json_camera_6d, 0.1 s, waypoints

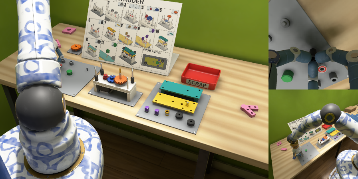R -358 -94 1224, 2 78 62, 3 -62 78, 8, tips 0 -12 132, 10 6 133, -10 6 132. Base. Camera 694, -1 -79 -62
{"arm": {"position": [-0.358, -0.094, 1.224], "rotation": [-0.999, -0.005, 0.031, 0.028, -0.624, 0.781], "gripper": 0.008, "thumb": [0.000, -0.012, 0.132], "index": [0.010, 0.006, 0.133], "middle": [-0.010, 0.006, 0.132]}, "base": [0.000, 0.000, 0.000]}

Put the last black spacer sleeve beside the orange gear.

{"arm": {"position": [-0.358, -0.094, 1.224], "rotation": [-1.000, -0.011, 0.027, 0.028, -0.627, 0.778], "gripper": 0.000, "thumb": [0.000, -0.005, 0.129], "index": [0.002, 0.001, 0.128], "middle": [-0.002, 0.001, 0.127]}, "base": [0.000, 0.000, 0.000]}
